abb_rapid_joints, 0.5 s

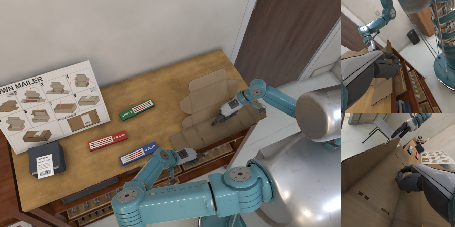R joints 32 14 -41 91 53 -70 -55, 442 -8 810, 15 5 -99, -1 100 5, 0, tips 33 78 95, 28 110 121, 5 40 64. L joints 60 75 -100 113 126 -26 -88, 305 237 814, 3 -19 -98, -14 97 -19, 0, tips 33 -78 95, 29 -110 121, 6 -40 64. Torso joints 327. Base. Camera -40 516 1964, 45 -23 -87, -40 -91 3
T_ROB_R: MoveAbsJ [32.4,13.8,-41.1,90.5,53.3,-69.7,-54.7], vmax, fine, tool0;
T_ROB_R: g_MoveTo 0.0;
T_ROB_R: Set_thumb [33.0,78.3,94.5];
T_ROB_R: Set_index [28.5,109.7,121.1];
T_ROB_R: Set_middle [5.3,40.0,64.3];
T_ROB_L: MoveAbsJ [60.5,75.3,-100.4,113.3,125.7,-26.2,-87.5], vmax, fine, tool0;
T_ROB_L: g_MoveTo 0.0;
T_ROB_L: Set_thumb [32.9,-78.0,94.6];
T_ROB_L: Set_index [28.9,-110.1,121.3];
T_ROB_L: Set_middle [5.7,-40.1,64.1];
Set_torso [327.0];
Set_base [0.0,0.0,0.0];

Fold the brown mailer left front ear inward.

T_ROB_R: MoveAbsJ [32.8,13.7,-42.2,89.5,51.1,-70.4,-54.3], vmax, fine, tool0;
T_ROB_R: Set_thumb [33.0,78.4,94.6];
T_ROB_R: Set_index [28.5,89.7,126.1];
T_ROB_R: Set_middle [5.5,40.0,65.1];
T_ROB_L: MoveAbsJ [61.2,65.3,-94.4,98.1,131.5,-39.0,-94.4], vmax, fine, tool0;
T_ROB_L: Set_thumb [32.5,-77.9,94.9];
T_ROB_L: Set_index [28.3,-109.4,121.4];
T_ROB_L: Set_middle [5.7,-40.1,64.0];
